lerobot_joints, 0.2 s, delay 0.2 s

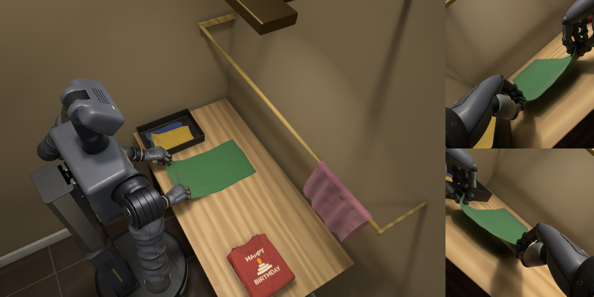R joints -13 24 -63 110 -66 -60 83, 315 -28 856, 46 5 -88, 88 9 47, 0, tips 15 45 122, 21 56 125, 5 53 124, -13 50 121, -28 52 110. L joints -35 28 -16 115 1 -9 13, 345 161 857, 43 -20 -88, -81 36 -47, 0, tips 15 -44 122, 21 -55 125, 4 -55 124, -13 -50 121, -28 -53 109. Torso joints 838. Base. Camera -45 -696 2248, 39 44 -81, 79 -61 4
{"right_j1.pos": -13.1, "right_j2.pos": 23.6, "right_j3.pos": -63.1, "right_j4.pos": 110.3, "right_j5.pos": -66.0, "right_j6.pos": -60.0, "right_j7.pos": 82.8, "right_grip.pos": 0, "right_thumb_x.pos": 15.4, "right_thumb_y.pos": 44.5, "right_thumb_z.pos": 122.4, "right_index_x.pos": 21.4, "right_index_y.pos": 55.7, "right_index_z.pos": 125.4, "right_middle_x.pos": 4.6, "right_middle_y.pos": 53.1, "right_middle_z.pos": 124.3, "right_ring_x.pos": -12.9, "right_ring_y.pos": 49.9, "right_ring_z.pos": 121.3, "right_little_x.pos": -27.8, "right_little_y.pos": 52.2, "right_little_z.pos": 109.6, "left_j1.pos": -34.5, "left_j2.pos": 28.0, "left_j3.pos": -16.2, "left_j4.pos": 115.3, "left_j5.pos": 0.9, "left_j6.pos": -8.9, "left_j7.pos": 13.0, "left_grip.pos": 0, "left_thumb_x.pos": 14.8, "left_thumb_y.pos": -43.9, "left_thumb_z.pos": 121.6, "left_index_x.pos": 21.2, "left_index_y.pos": -55.2, "left_index_z.pos": 125.1, "left_middle_x.pos": 3.7, "left_middle_y.pos": -55.4, "left_middle_z.pos": 123.8, "left_ring_x.pos": -12.6, "left_ring_y.pos": -49.9, "left_ring_z.pos": 120.8, "left_little_x.pos": -28.0, "left_little_y.pos": -53.2, "left_little_z.pos": 109.1, "t1.pos": 837.6, "forward.pos": 0.0, "left.pos": 0.0, "turn_left.pos": 0.0}

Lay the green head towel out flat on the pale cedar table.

{"right_j1.pos": -15.4, "right_j2.pos": 22.9, "right_j3.pos": -64.3, "right_j4.pos": 107.4, "right_j5.pos": -69.0, "right_j6.pos": -60.1, "right_j7.pos": 86.0, "right_grip.pos": 0, "right_thumb_x.pos": 17.3, "right_thumb_y.pos": 56.0, "right_thumb_z.pos": 117.6, "right_index_x.pos": 20.5, "right_index_y.pos": 46.9, "right_index_z.pos": 122.3, "right_middle_x.pos": 4.7, "right_middle_y.pos": 50.6, "right_middle_z.pos": 123.3, "right_ring_x.pos": -12.9, "right_ring_y.pos": 49.9, "right_ring_z.pos": 121.3, "right_little_x.pos": -27.8, "right_little_y.pos": 52.2, "right_little_z.pos": 109.6, "left_j1.pos": -37.6, "left_j2.pos": 27.3, "left_j3.pos": -15.8, "left_j4.pos": 113.4, "left_j5.pos": -0.2, "left_j6.pos": -6.5, "left_j7.pos": 12.2, "left_grip.pos": 0, "left_thumb_x.pos": 16.9, "left_thumb_y.pos": -53.0, "left_thumb_z.pos": 118.0, "left_index_x.pos": 20.3, "left_index_y.pos": -47.3, "left_index_z.pos": 122.2, "left_middle_x.pos": 3.9, "left_middle_y.pos": -54.5, "left_middle_z.pos": 123.2, "left_ring_x.pos": -12.6, "left_ring_y.pos": -50.0, "left_ring_z.pos": 120.9, "left_little_x.pos": -28.0, "left_little_y.pos": -53.2, "left_little_z.pos": 109.1, "t1.pos": 837.6, "forward.pos": 0.1, "left.pos": 0.0, "turn_left.pos": 0.0}
